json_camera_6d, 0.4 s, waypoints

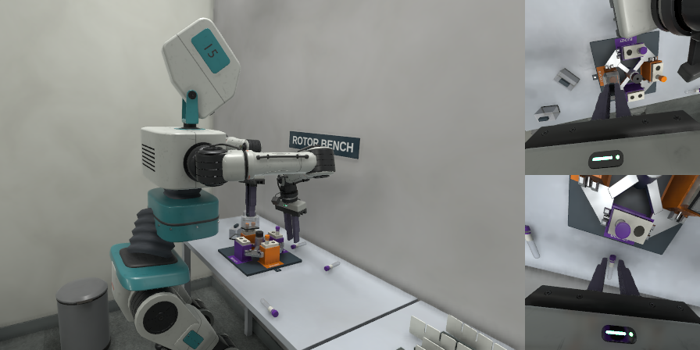R 124 254 1344, 11 95 30, -65 -16 74, 25. L -47 150 1309, -2 100 4, 52 4 -85, 11. Base. Camera 1232, 3 -98 -18
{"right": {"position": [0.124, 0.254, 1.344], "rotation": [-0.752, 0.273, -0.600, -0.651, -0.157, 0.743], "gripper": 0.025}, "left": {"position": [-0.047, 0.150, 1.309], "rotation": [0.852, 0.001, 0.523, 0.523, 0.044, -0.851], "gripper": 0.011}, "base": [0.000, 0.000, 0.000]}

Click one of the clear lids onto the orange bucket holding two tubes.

{"right": {"position": [0.123, 0.283, 1.350], "rotation": [-0.754, 0.278, -0.595, -0.646, -0.155, 0.747], "gripper": 0.025}, "left": {"position": [-0.048, 0.156, 1.310], "rotation": [0.851, 0.000, 0.525, 0.524, 0.047, -0.850], "gripper": 0.007}, "base": [0.000, 0.000, 0.000]}
